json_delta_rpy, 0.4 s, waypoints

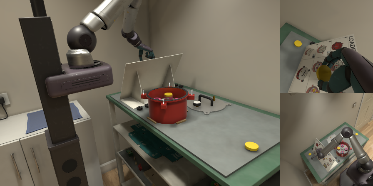R 524 267 235, 1 0 -100, 98 -21 1, 37, tips 15 19 124, 24 71 125, 7 72 126, -10 42 56, -22 42 51. Base. Camera -138 -818 471, 45 83 -33, 86 -50 -8

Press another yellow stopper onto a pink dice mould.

{"arm": {"position": {"x": -43.6, "y": -102.0, "z": 85.6}, "rotation": {"roll": -0.3, "pitch": 0.5, "yaw": 14.2}, "grip": 0.23, "thumb": {"thumb_x": 1.0, "thumb_y": 13.0, "thumb_z": -2.1}, "index": {"index_x": -0.5, "index_y": -6.5, "index_z": -1.2}, "middle": {"middle_x": -0.2, "middle_y": -6.6, "middle_z": -1.7}, "ring": {"ring_x": -0.3, "ring_y": 0.2, "ring_z": -0.1}, "little": {"little_x": 0.7, "little_y": -0.8, "little_z": 0.4}}, "base": {"forward": -0.1, "left": -0.2, "turn_left": 0.0}}
